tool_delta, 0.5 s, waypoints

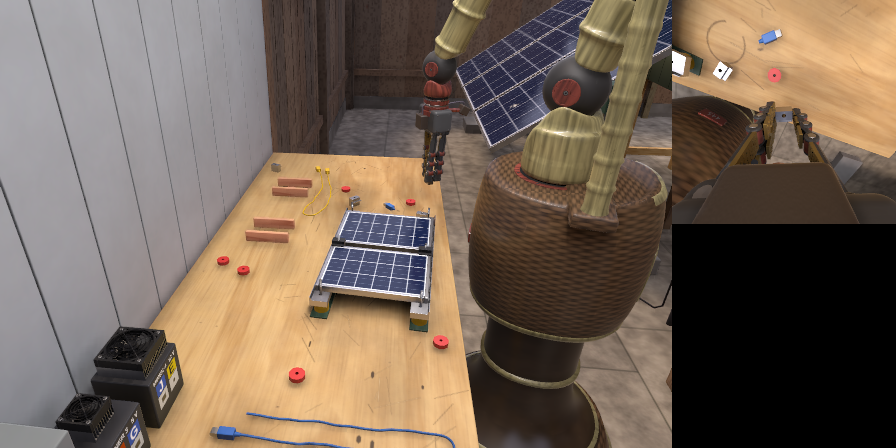R 252 499 1223, 0 100 1, -29 -1 96, 26. Base. Camera 584, 0 47 88, 100 1 0

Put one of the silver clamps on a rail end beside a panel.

R535431481501500593488 B500500500
